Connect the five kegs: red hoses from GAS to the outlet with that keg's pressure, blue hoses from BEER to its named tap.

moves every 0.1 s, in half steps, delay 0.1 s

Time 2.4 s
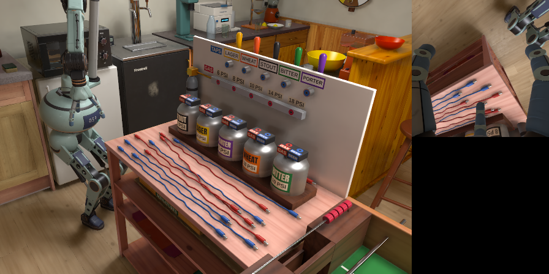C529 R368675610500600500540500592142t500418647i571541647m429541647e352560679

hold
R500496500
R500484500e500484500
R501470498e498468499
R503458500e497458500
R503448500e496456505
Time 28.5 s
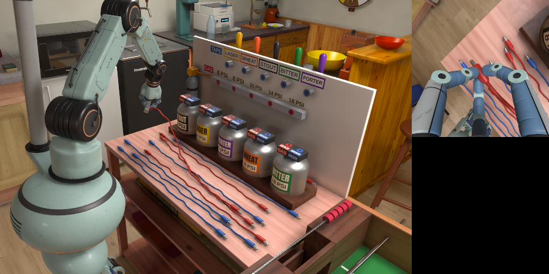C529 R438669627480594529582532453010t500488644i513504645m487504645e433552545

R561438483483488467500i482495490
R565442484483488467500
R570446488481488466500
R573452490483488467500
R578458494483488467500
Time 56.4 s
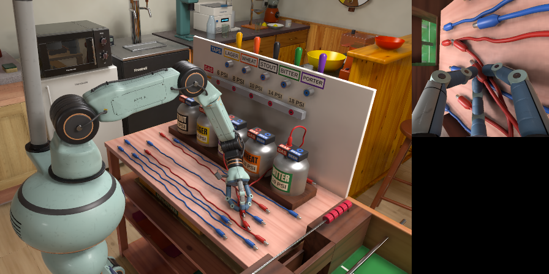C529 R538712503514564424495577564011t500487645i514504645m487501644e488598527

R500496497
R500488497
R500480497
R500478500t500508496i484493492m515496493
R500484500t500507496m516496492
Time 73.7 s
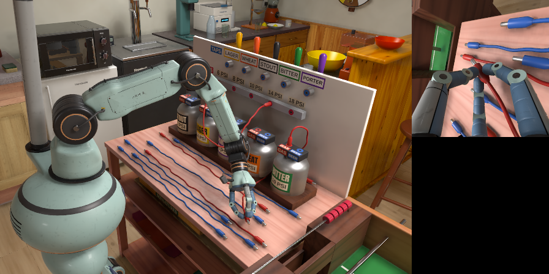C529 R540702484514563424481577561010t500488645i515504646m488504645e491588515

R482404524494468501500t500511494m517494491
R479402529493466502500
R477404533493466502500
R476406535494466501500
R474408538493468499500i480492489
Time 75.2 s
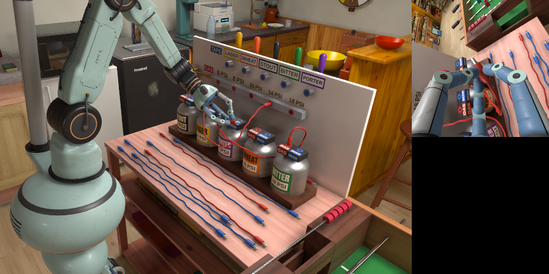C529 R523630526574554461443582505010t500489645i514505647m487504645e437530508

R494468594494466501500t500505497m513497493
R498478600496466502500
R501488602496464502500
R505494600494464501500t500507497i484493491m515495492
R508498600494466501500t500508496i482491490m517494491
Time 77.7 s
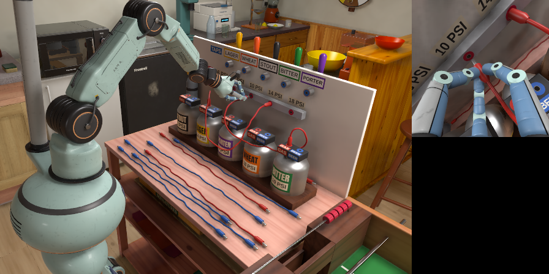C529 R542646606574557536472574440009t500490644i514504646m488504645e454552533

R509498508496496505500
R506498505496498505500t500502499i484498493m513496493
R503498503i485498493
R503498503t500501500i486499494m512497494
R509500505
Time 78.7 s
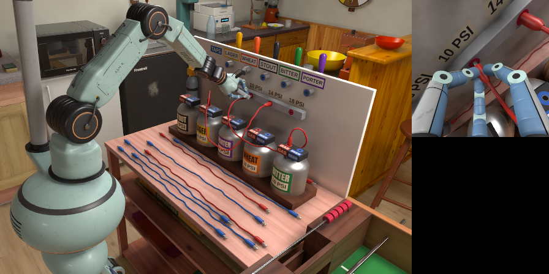C529 R547645611571561536471572437010t500490644i514505647m487506645e457555534

Rt500508496i482492489m517492491
Rt500509495i481491488m518492490
Ri481492489
Rt500506497
R502500501t500503499i490496496m509496496
R500502500t500499500i500499500m501500500
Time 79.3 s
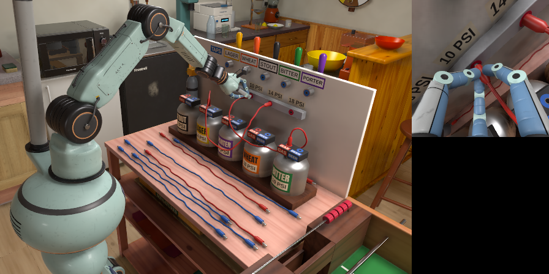C529 R547645611571561536471572437008t500492643i513505646m487505645e457555534

R498502499t500498500i502501500m498501500
Rt500496500i503502500m497502500
Rt500492501i504504500m495504500
Rt500491502i504505500m495505501
R495502496501498493500t500493502i502504500m498503501
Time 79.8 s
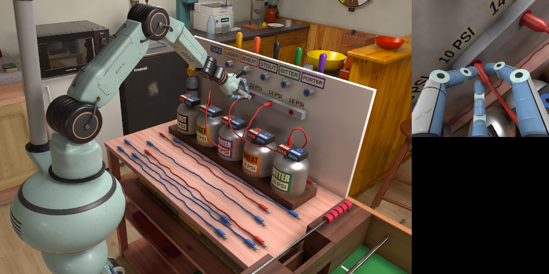C529 R547645611571561536471572437019t500485644i517507647m483508646e457555534

R492506494498496480500t500496502
R491508492499494470500
R488510493500492469500t500498500
R487510494500492469500t500499500
R488510493498492467500
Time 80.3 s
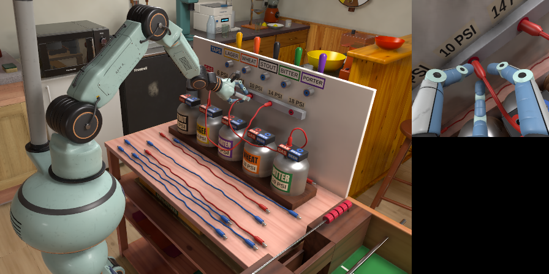C529 R545647609580545539490576435026t500479646i519510647m481510647e456556536

R489508494499494473500
R495504496500496487500
R498502499
hold
hold
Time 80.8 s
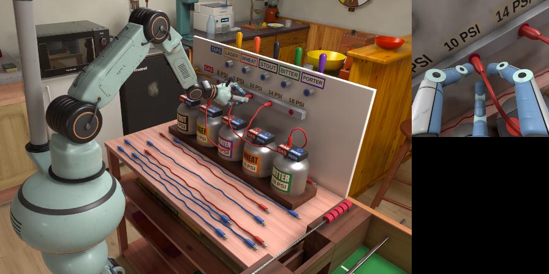C529 R543648608585532542504576435027t500478647i519510647m481510647e457559538

R503500497t500505500i495498500m504498500
R502500494
Rt500505500m504498500
Rt500505500i495497500m505498500
R502500501t500505500i496497500m504498500
Rt500505500i496497500m505497500
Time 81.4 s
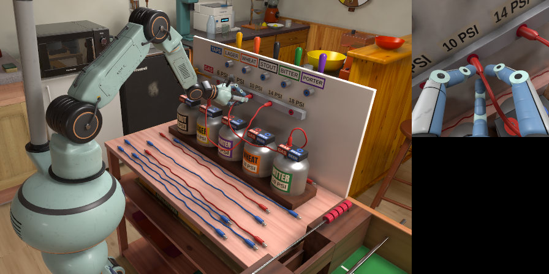C529 R544648607585532542503576435014t500485647i513508647m487508647e457559537

R503500503t500499500i495497500m505497500
Ri495497500m505497500
R505498507i494496499m505497499
R508498509i499499499m503498500
R511498512t500507497i491494494m508495495
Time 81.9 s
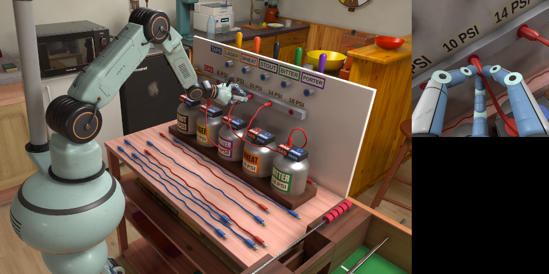C529 R544647607585533542503576435008t500485647i510506648m491505647e457559538

R514498514
R516496516
R518496515i492494496
R520496517
R517500517
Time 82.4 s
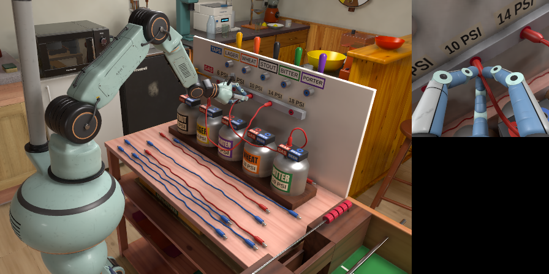C529 R545647609585533542503576435007t500488646i509507646m491506647e458560538

R516498516501500498500
hold
hold
R505498507t500502499i493494497m506495497
R497498500t500496500i501498499m498499499
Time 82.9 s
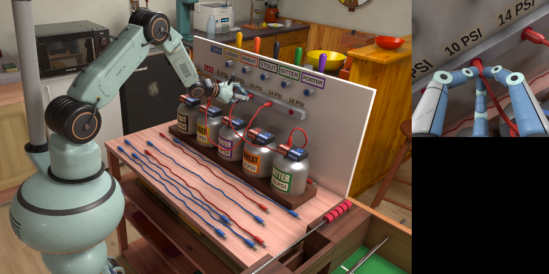C529 R545647609585533542503576435007t500488645i509507647m491507646e457560538

R497498500t500488501i510504500m489504500
R497496500t500487501i512506500m487506500
R488492495t500490501i512506500m488506501
R475486490500502500500i507503500
R461478478502504501500i503501500m497502500
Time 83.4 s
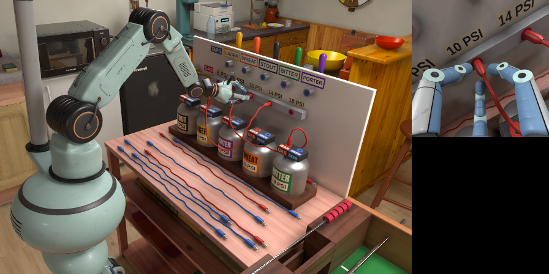C529 R544646609585532542503576435031t500476646i520512647m480511647e457558538

R449472468504508501500
R439472449507516504500
R433472431509522505500
R432476420512528505500
R438482415512532505500
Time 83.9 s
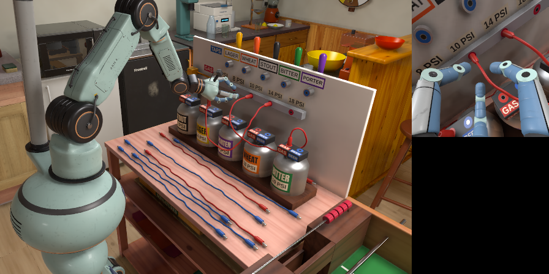C529 R528638595589532533493580440036t500474647i523513647m477513647e444545531

R443488409512532505500
R446490406512532505500
R451494402513534506500
R454498402513534506500
R461506400512532505500
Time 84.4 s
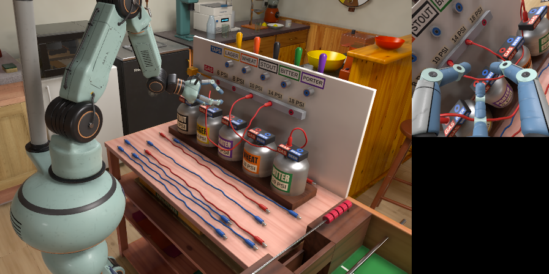C529 R514635571593534512475585454036t500474647i523513647m477513647e437537525

R468514398512532505500
R478524398515534504500
R488536399513534506500
R500548403512534505500
R511556408512532505500
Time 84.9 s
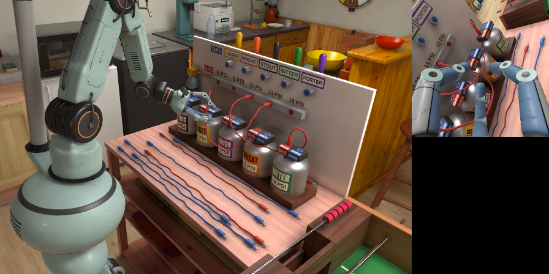C529 R507640543592538489461588475036t500474647i523513647m477513647e435535521

R522564417513532506500
R530568423513532506500
R538572433512532505500
R546576439513532506500
R550580446513530506500
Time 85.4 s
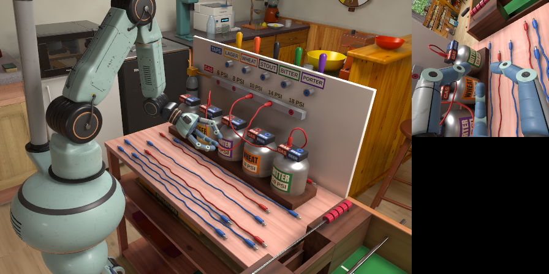C529 R514660519582545465452588501036t500474647i523513647m477513647e454547527

R553580448513530506500
R557578456513530506500
R561578465513530503500
R567580473513530503500
R574578483513530506500
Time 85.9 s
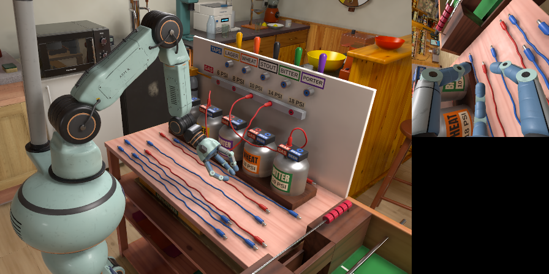C529 R530682506567554449453584526036t500474647i523513647m477513647e473565526

R579574496513530506500
R579568508515530504500
R570554516512524505500
R556540520509518502500
R541526519506510502500
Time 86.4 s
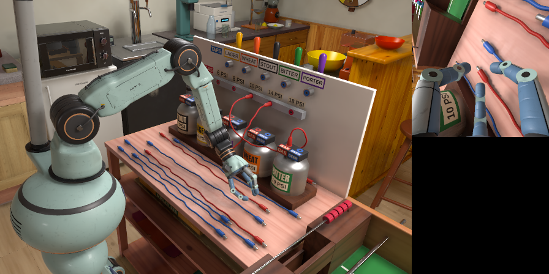C529 R549701507550563440459578547036t500474647i523513647m477513647e485584525

R530518514504504501500
R516508508
R503502503500500500500
hold
hold
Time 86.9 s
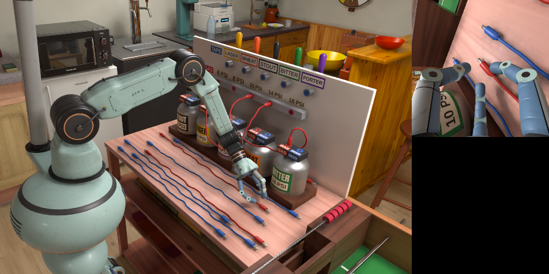C529 R554704509547564440460576551036t500474647i523513647m477513647e486588525

R508514491501498498500t500505500i496498500m504497500
R514528483
R512530486500498500500i496498500m504498500
R504526495t500506498i491495497m508495497
R500524500t500501500i499499500m501500500
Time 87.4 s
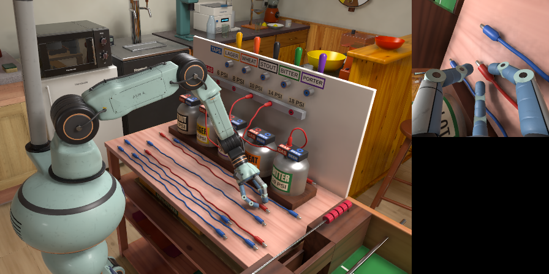C529 R556709507548564440460576550028t500479647i519511647m481511647e488592524

R500520500
R500512500t500498501
Ri502503502
Ri503505502m497505502
Ri503506502m496506503
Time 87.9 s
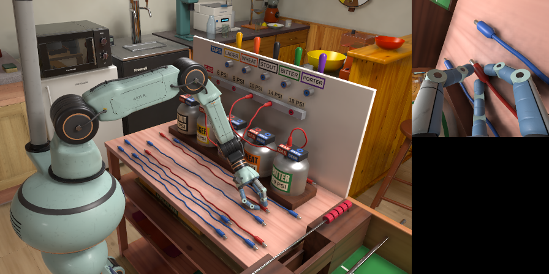C529 R556712507548564440460577550020t500480647i516506645m484506645e489595525

Rt500505500i498503502m501503502
Ri498502502m502502502
R501508498t500505500i497501501m503501501
Rt500501499i499502500m501503500
Rt500503498i494501498m505501498
Rt500509495i487497494m512497494
Rt500514493i481494490m518494490
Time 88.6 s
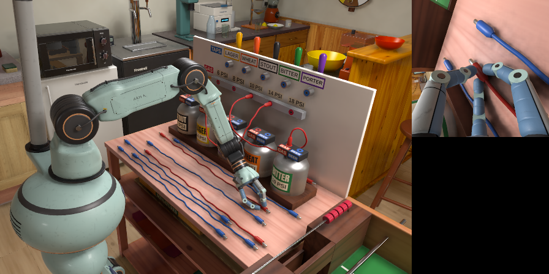C529 R556712507548564440460577550014t500485646i515504645m486505645e489595525

Rt500512494i482494490m517494491
hold
Rt500510495
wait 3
R498498499
R498492499
R492486494
R483478486502500501500
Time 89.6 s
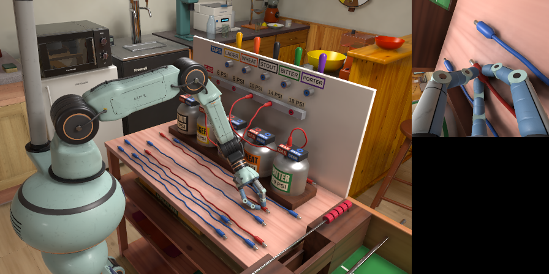C529 R556711507548564440460577550010t500489644i513504645m487504644e489593524

R474466478507502501500m517494490
R465454473513506503500
R454438467520510507500
R449424465528512510500t500508496i482494490
R450414469531512510500
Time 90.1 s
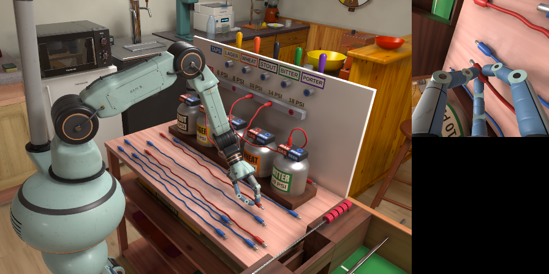C529 R547699500543573447460568561010t500489644i513504645m487504644e483571516

R452408476531514510500
R456406484529514512500m518495491
R462404492529512512500
R470404501529512512500
R475406508529512512500m518494490
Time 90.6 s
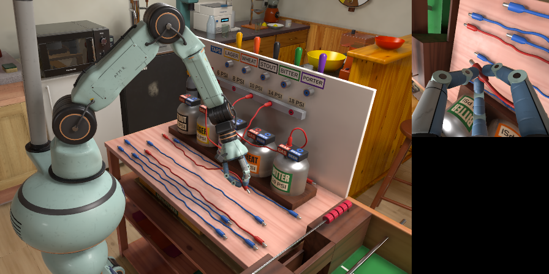C529 R536676496532587464463547580010t500489644i513504645m487505645e470548504

R479404516531514510500
R484402526531514510500
R491404536532512511500
R497408550532510511500
R507418560532512511500
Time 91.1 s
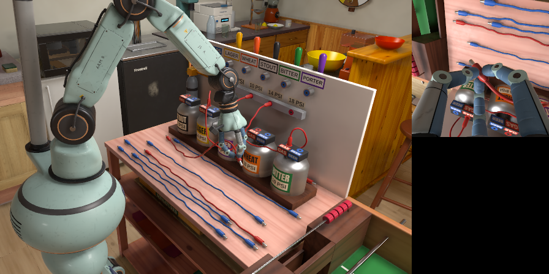C529 R530648503520597489471516594010t500489644i513504645m487505645e450532494

R515428570532512511500i481495490
R524440580532512511500
R532452587532512508500
R537466590532512508500t500507496i481494489
R541478591534512510500m519494489
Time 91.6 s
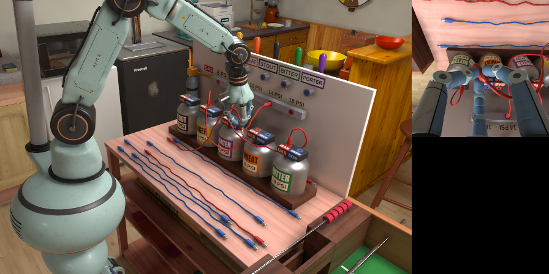C529 R535632524512598515483487598010t500489644i513505645m487505645e452533495

R544490594534510510500
R547500594534510510500
R548516592534512510500
R546532588534512510500t500507497
R544550578534512510500
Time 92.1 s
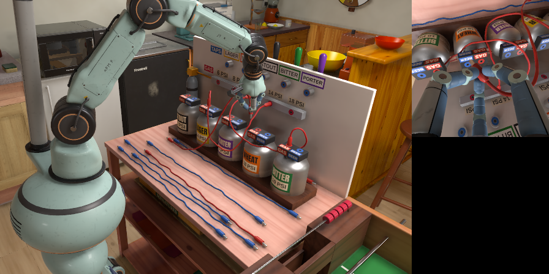C529 R546631547507592539494461592010t500489644i513505645m487505645e463541499

R540564565532512508500
R533568545527510505500
R523562529519508503500
R514550517512504502500
R508536512
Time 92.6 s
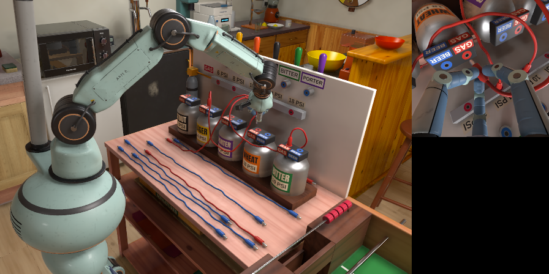C529 R555648563505580560507440580010t500489645i513504645m487505645e478557504

R506518505i480495489
hold
hold
hold
hold
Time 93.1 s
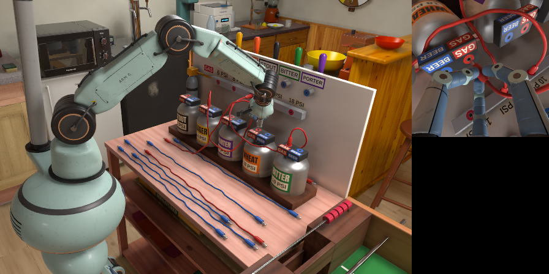C529 R556651564506579561507439579010t500489645i513505645m487505645e480558504

hold
R502504501504500501500
R504506501506500499500
R504506498t500506497
hold
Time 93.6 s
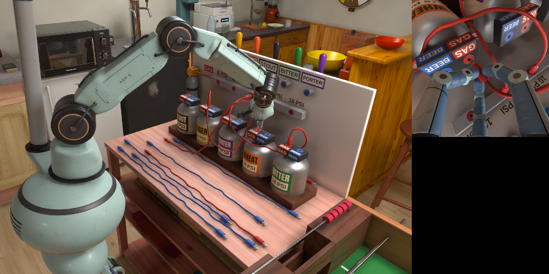C529 R557652564506578563507437577010t500489645i513505645m487505645e480559504

R500506500502500501500
R500512500m519495489
R500516500
R500516500
R500518500i480495488
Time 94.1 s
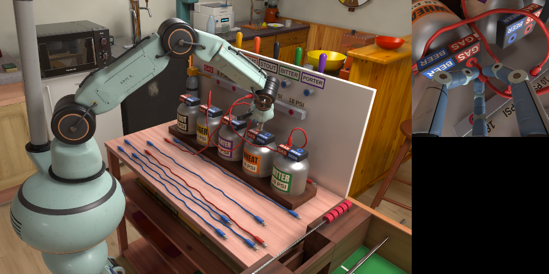C529 R557655564505577563507436577010t500489645i513505645m487505644e481561504

R498518499i480496489m518495490
R500516500m518494490
hold
Rt500504498
Ri480494489
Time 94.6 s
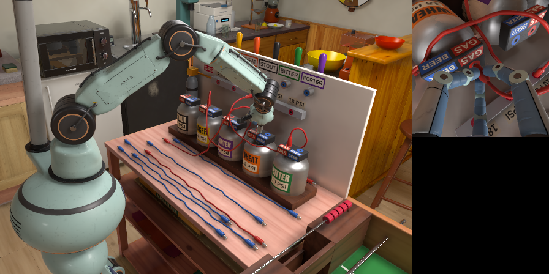C529 R557657564506577564507436577010t500490644i513506645m487507644e482562504

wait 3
Rt500510494i472489480m526488481
R499510502t500513492i469488477m529486478
R499514502i469488476m530486478
R500520500t500512493
R500524500t500511494i469488477m529487480
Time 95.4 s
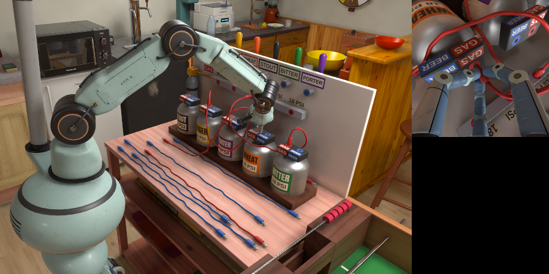C529 R557657564506577564507436577008t500492643i513505644m488506644e482562504

R499526502t500515490i473486480m526486481
R499526502
hold
hold
R499512502t500509494i479488486m521487487
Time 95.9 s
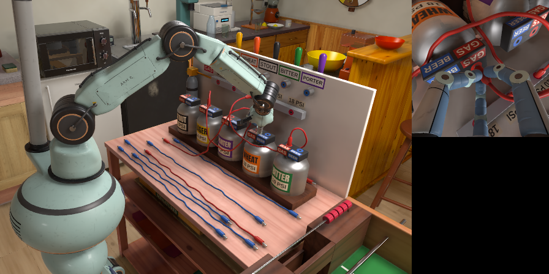C529 R557658563506576564507435576007t500495641i513507644m487508644e483562504

R500500500t500503498i492495496m508495496
R500500500t500499500i501500500m500501500
Rt500497500i502502500m498502500
R499500502t500497500i502502500m498502500
R500498503497500500500
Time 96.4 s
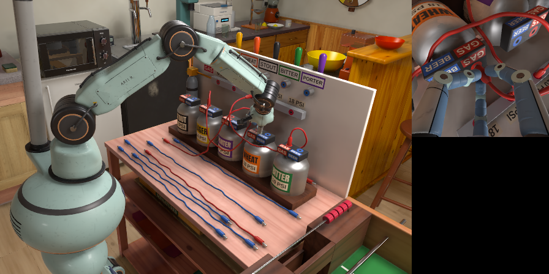C529 R557658563505577563507436577012t500493641i515508645m485510644e482562504

R501494506486500501500
R501488508473500501500
R501486511467500502500m502499500
R501484511466500503500
R501486511468502504500i499499500
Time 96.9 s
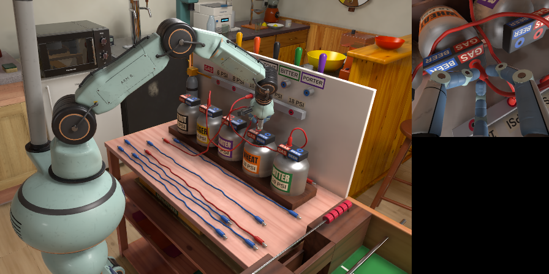C529 R557655565504588547507453588015t500490642i516509645m485510644e480561507

R502486510469502503500
R502492507480500502500
Rt500497501m499500500
Rt500494502i501501501m498500501
Rt500494503
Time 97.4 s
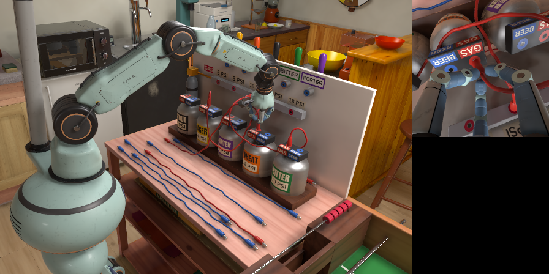C529 R557653566502595531509469595015t500488643i516508645m486509644e480564513

Rt500495502i502501501m498501501
Rt500499503i498499501m501499502
hold
R499500502t500502502i497499501m502498501
Rt500504500i496498500m504497500
Rt500505500i495498500m505497500
